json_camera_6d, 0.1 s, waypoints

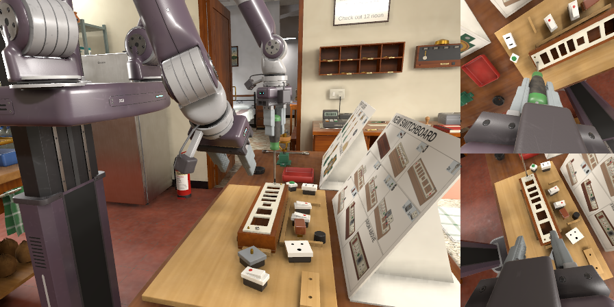R 13 22 573, 30 57 76, 90 9 -42, 47. L 128 -66 841, 4 97 24, -80 17 -57, 30. Base. Camera 363, -3 -97 -24
{"right": {"position": [0.013, 0.022, 0.573], "rotation": [0.307, -0.817, 0.488, 0.902, 0.086, -0.423], "gripper": 0.047}, "left": {"position": [0.128, -0.066, 0.841], "rotation": [0.599, 0.166, -0.783, -0.800, 0.173, -0.575], "gripper": 0.030}, "base": [0.000, 0.000, 0.000]}

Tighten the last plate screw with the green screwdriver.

{"right": {"position": [0.013, 0.022, 0.573], "rotation": [0.312, -0.816, 0.487, 0.899, 0.087, -0.430], "gripper": 0.047}, "left": {"position": [0.127, -0.064, 0.842], "rotation": [0.340, 0.205, -0.918, -0.940, 0.111, -0.324], "gripper": 0.020}, "base": [0.001, 0.000, 0.000]}
